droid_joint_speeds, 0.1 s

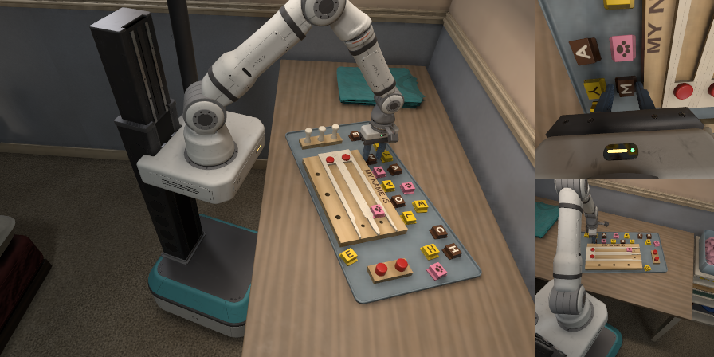R joints -28 42 104 0 34 84, 530 254 30, 0 0 -100, -82 -57 0, 39. Torso joints 479. Base. Camera 512 -708 826, -25 66 -71, 93 36 1

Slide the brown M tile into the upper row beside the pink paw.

[-0.01, 0.00, 0.01, 0.00, -0.01, 0.01, 0.83, 0.000, 0.000, 0.000, 0.00]
